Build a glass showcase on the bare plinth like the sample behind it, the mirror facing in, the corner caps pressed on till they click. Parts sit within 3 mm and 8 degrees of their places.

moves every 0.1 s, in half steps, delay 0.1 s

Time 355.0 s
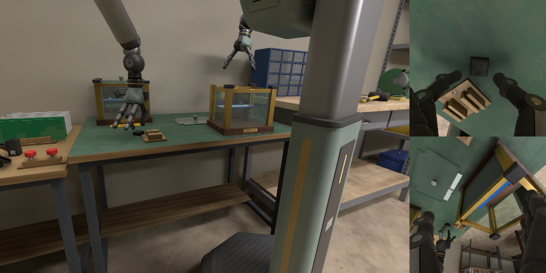C517 R544487525484595474588502453126t500425645i523574647m500574647r477574647e629400541 L435549453500600500532500595045t500532645i523397629m500469647r477400631e427430395

L500514500
L501522498500500500500
L501526498
L501524498
L501514498
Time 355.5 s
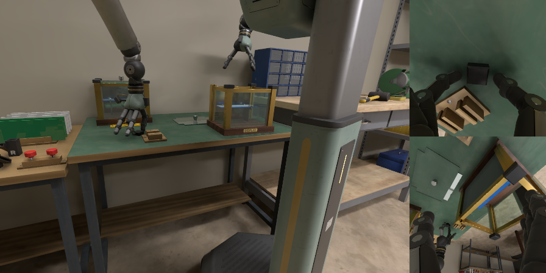C517 R544487525484595474588502453126t500425645i523574647m500574647r477574647e629400541 L435555454500600500531500595045t500532645i523397629m500469647r477400631e427434397

L501504498
hold
hold
L501502498t500499500m500502500r500497498
L501500498t500495500m500505500
L501498498
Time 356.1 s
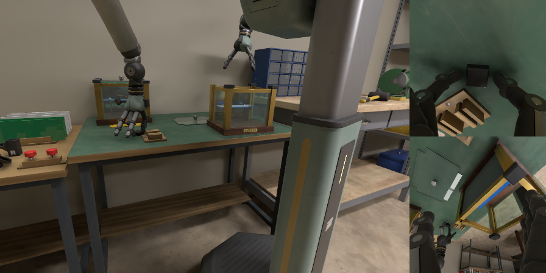C517 R545487525484595474588502453126t500425645i523574647m500574647r477574647e628400541 L435556454500600500531500595045t500532645i523397629m500469646r477400631e428435397

Lm500505500
Lt500495500m500505500
Lt500495500m500505500
Lm500505500
Lt500495500m500505500
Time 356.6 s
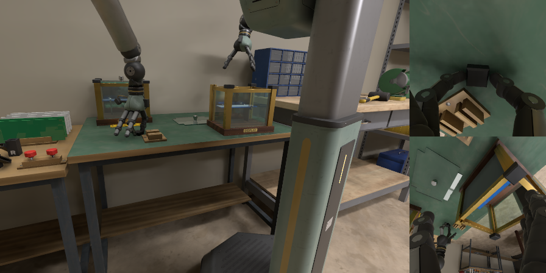C517 R544487525484595474588502453126t500425645i523574647m500574647r477574647e629400541 L435555454500600500531500595032t500526645i523397629m500476646r477398629e428435397

L501494498t500499500m500501500
L501468498t500487495i500503503m500520492r500503503
L503438499t500474488i500506505m500538479r500506505
L502410501t500466482m500548468r500506505
L503394499i500506505m500547469r500506505
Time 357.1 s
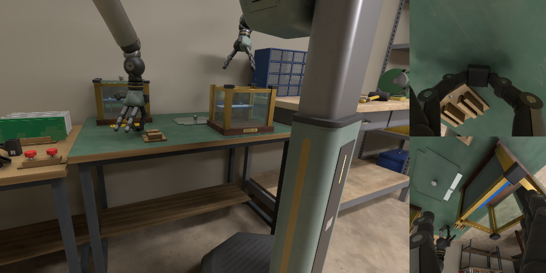C517 R544487525484595474588502453126t500425645i523574647m500574647r477574647e629400541 L435549454500600500531500595026t500523644i523400631m500479646r477400631e427431395

L503388499t500467483i500506505r500506505e494440480
L504390502i500507505r500506505
L512388508499504497500i500507505r500506504
L526396515499508497500
L547408527500514500500i500505503r500503502e506452525
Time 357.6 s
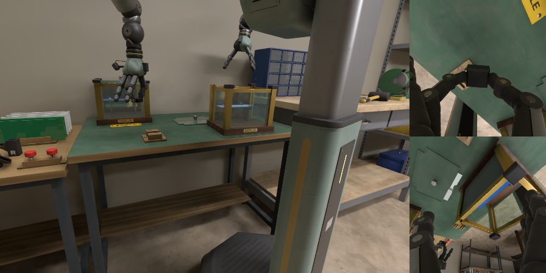C517 R544487525484595474588502453126t500425645i523574647m500574647r477574647e628400541 L436519454500600500532500595025t500522644i523410639m500479645r477409638e426416388

L564424537500522500500i500503502r500505503e512442550
L580444547498526499500e516448569
L591464552498528499500i500502501r500503502e520464583
L598480555500532500500i500501501r500502501
L598492555500532500500
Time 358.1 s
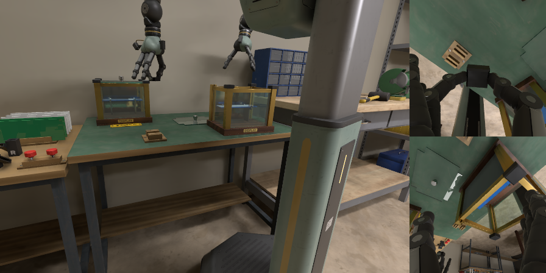C517 R544487525484595474588502453126t500425645i523574647m500574647r477574647e628400541 L454501465500600500550500586025t500522644i523414642m500479645r477415642e429403401

L595498552501530498500
L594498554501532498500i500498498r500501501
L594498554500532500500
L598498555501532498500e555494590
L597498553501530498500r500498498
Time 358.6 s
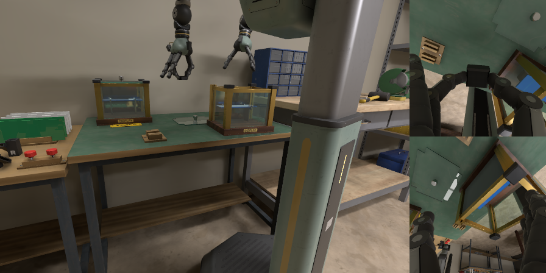C517 R544487525484595474588502453126t500425645i523574647m500574647r477574647e628400541 L480500481500600499574501567025t500522644i523415642m500479645r477416643e439402427

L597500553503532499500r500496497
L592500553502532501500m500548469r500497498
L589502551500530500500r500502501
L574506540501524498500
L546510524503514499500
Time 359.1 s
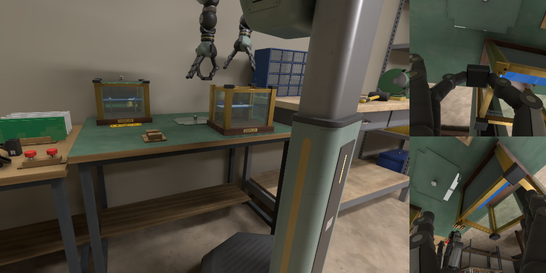C517 R545487525484595474588502453126t500425645i523574647m500574647r477574647e628400541 L507501496500600499591501542025t500522644i523416643m500479645r477414641e457401449

L522508510503508499500
L504506500r500502501
hold
hold
hold
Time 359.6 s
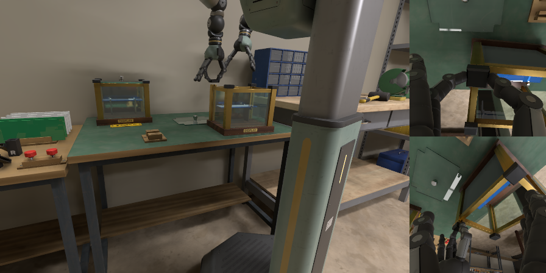C517 R544487525484595474588502453126t500425645i523574647m500574647r477574647e628400541 L513503500500600500594500535025t500522644i523416643m500479645r477418644e462403453

hold
hold
hold
L496500494
hold
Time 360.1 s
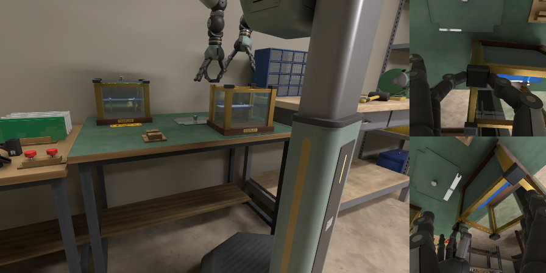C517 R545487525484595474588502453126t500425645i523574647m500574647r477574647e628400541 L513503500500600500594500535025t500522644i523416643m500479645r477418644e462403453

hold
hold
L502502496498502504500
L504506497497502505500
L503504499500502504500
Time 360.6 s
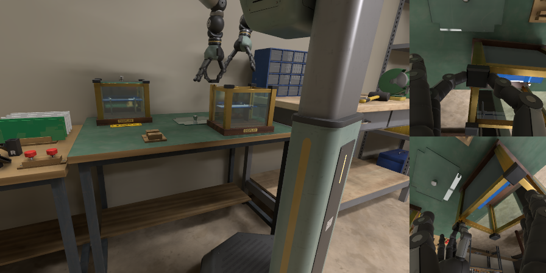C517 R545487525484595474588502453126t500425645i523574647m500574647r477574647e628400541 L513503499499600499594501535025t500522644i523416643m500479645r477418644e463403454

L502502496501502503500
L500506496
L500512496
L499516497
L501516498
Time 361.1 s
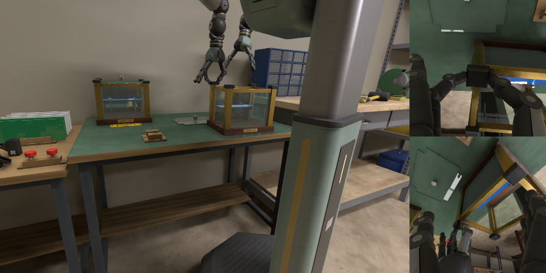C517 R545487525484595474588502453126t500425645i523574647m500574647r477574647e628400541 L513506500497600499594503534025t500522644i523416643m500479645r477418644e465404455

L501518498
L500526496
L498532495
L498538495
L496538494
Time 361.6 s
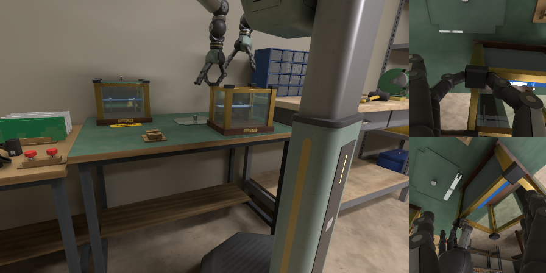C517 R545487525484595474588503453126t500425645i523574647m500574647r477574647e628400541 L514507500497600500594502534024t500519642i523416643m500477645r477418644e465405456

hold
Lt500472486m500550469r500502500
hold
Lt500472487r500502501
Lr500502501
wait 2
